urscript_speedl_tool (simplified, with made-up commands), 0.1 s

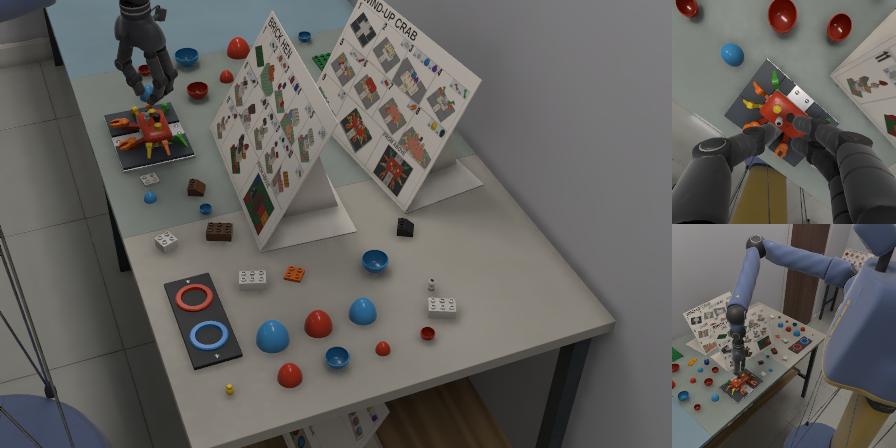R -384 1080 1660, 0 100 0, 85 0 -52, 21, tips 0 -22 177, 15 21 178, -15 21 179. Base. Camera 1999, 1 66 75, 100 -1 0

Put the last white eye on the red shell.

speedl(in_tool([-0.063, 0.165, -0.034, 0.00, 0.00, 0.26]), a=5)
rq_move(219)
set_thumb([0.000, 0.000, 0.000])
set_index([0.000, 0.000, 0.000])
set_middle([0.000, 0.000, 0.000])
set_base([0.000, 0.000, 0.00])
